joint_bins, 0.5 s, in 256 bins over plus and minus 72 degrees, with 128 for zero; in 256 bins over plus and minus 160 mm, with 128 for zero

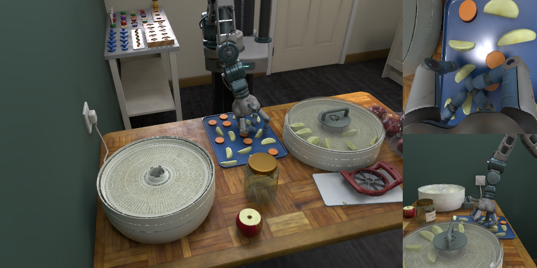R joints 13 -30 36 129 -17 4 125, 519 153 16, 9 33 -94, -26 -91 -34, 22, tips 0 -45 157, 20 0 125, 0 -4 146, -20 0 125. Torso joints 585. Base. Camera 1539 165 772, -78 -17 -60, -18 98 -5

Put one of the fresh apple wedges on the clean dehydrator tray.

128 128 131 127 128 126 127 40 128 128 128 128 128 128 128 131 129 128 128 128 128 128 128 128
